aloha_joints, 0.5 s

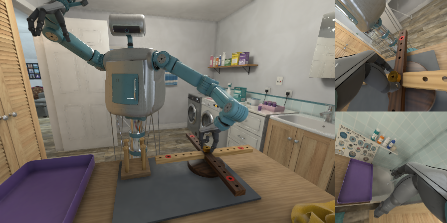R joints 123 20 -79 88 -96 99 -113, 469 -58 570, 0 0 -100, 100 0 0, 96, tips 15 -12 123, 21 106 124, 4 106 125. L joints 13 63 -12 59 93 -104 -133, 273 541 101, -1 -1 -100, 36 93 -1, 18, tips 14 -24 124, 15 -69 126, 6 -45 63. Torso joints 459. Base. Camera 914 589 431, -91 -34 -25, -35 94 0
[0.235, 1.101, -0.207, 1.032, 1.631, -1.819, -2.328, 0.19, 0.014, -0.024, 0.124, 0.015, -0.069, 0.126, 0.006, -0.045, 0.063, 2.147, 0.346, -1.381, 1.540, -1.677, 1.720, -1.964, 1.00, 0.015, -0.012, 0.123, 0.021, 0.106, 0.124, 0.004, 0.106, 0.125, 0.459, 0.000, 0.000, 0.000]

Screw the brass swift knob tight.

[-0.356, 1.118, 0.278, 1.276, 1.874, -1.368, -1.721, 0.27, 0.014, -0.018, 0.124, 0.015, -0.076, 0.126, 0.006, -0.044, 0.067, 2.147, 0.346, -1.381, 1.541, -1.677, 1.720, -1.964, 1.00, 0.015, -0.012, 0.123, 0.021, 0.106, 0.124, 0.004, 0.106, 0.125, 0.459, 0.000, 0.000, 0.000]
